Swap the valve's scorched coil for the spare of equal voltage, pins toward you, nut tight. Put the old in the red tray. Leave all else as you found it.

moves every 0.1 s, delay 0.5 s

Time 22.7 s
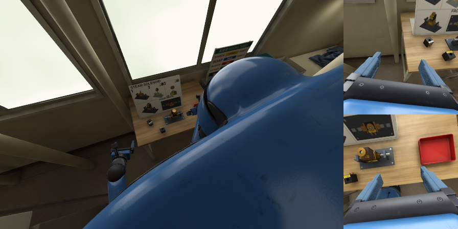C559 R544688369487590542593497537094e529656270 L426686308480559578598514515094e460654185

hold
B500499495
B500495483
B500490468
B499486453
B499483442
B499481435
B499480432
B499481432
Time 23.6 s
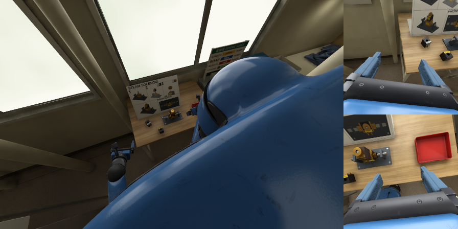C558 R544688370487590542593496537094e530656271 L427686309480559579598514515094e461654185

B499483438
B499485449
B499489462
B500494477
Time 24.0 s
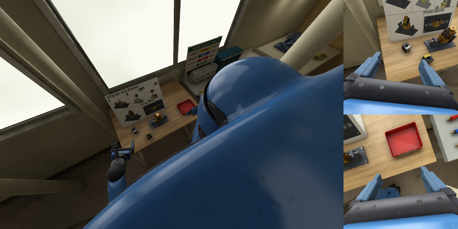C559 R544688369487590542593497537094e527656270 L426686308480559578598514515094e460654183

hold
hold
hold
hold
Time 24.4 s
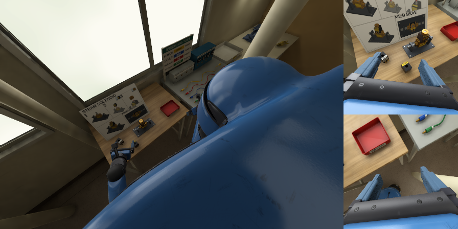C559 R544688369486590542593497537094e528656270 L426686308480559578598514515094e460654184

hold
hold
R493498514506498497464 L502500505496508510460
R483495526512495494500 L501501509493517521460
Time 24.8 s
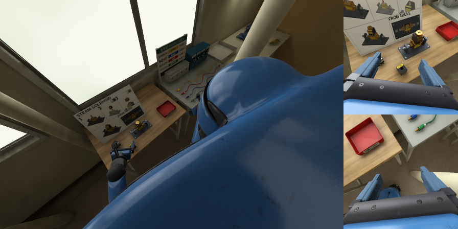C559 R544688369486590542593497537094e530656270 L426686308480559578598514515094e460654185

R473492532517491491500 L501501512490524528460
R467489534520486488500 L501501514488529533500
R467489528519479483500 L502501516488532535500
R471491521516472478500 L503501516488532536464
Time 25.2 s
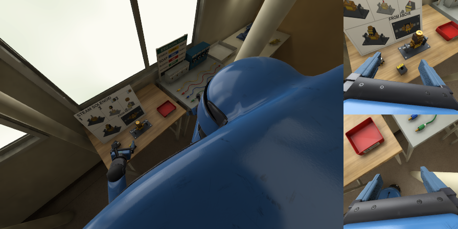C559 R543688370487589543593496537094e529656270 L426686308480559578598516513094e460654185

R475493514514467473500 L504500515488533536500
R478494509513465468500 L504501515488534535500
R479496506512464465500 L503501516489534535500
R479496505512464464500 L502501515489535534500
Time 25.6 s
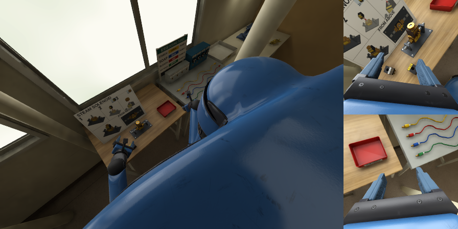C559 R532685384491578563583471548067e532656269 L427687314482563576578556472072e458655191

R478497504512464464500 L502501515488535534500
R479498503511465464500 L502501515488535533500
R480498501511466463500 L503501516489536533500
R480499500512467462500 L503501516489537532500
